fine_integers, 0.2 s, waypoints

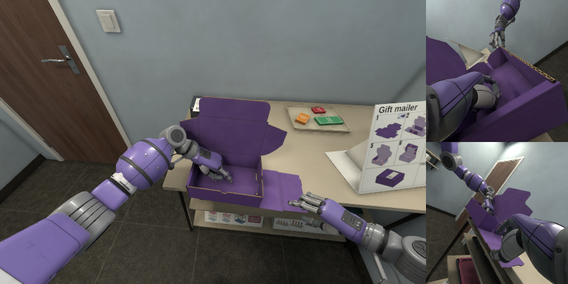R 362 -245 849, 37 42 -83, 53 63 56, 31, tips 15 35 124, 21 96 126, 5 67 108, -12 60 102. L 488 32 820, 0 -15 -99, 3 99 -15, 0, tips 33 -78 94, 29 -110 122, 5 -40 64, -10 -37 59. Base. Camera 148 7 1358, 70 6 -72, 9 -100 0
36234,-24478,84890,9685,26487,8082,3102,1513,3521,12442,2120,9574,12554,468,6672,10822,-1202,5955,10227,48839,3236,82035,-440,-31291,2436,0,3280,-7761,9446,2908,-10981,12165,517,-4003,6376,-965,-3748,5883,0,0,0

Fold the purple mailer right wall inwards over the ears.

35151,-23569,82890,10785,24809,8953,3655,1516,3505,12443,2121,9578,12551,468,7872,11322,-1202,7055,10727,48793,3432,81350,-448,-31331,1956,0,3188,-7684,9515,2783,-10006,12488,516,-4056,6431,-963,-3751,5875,18,4,-4
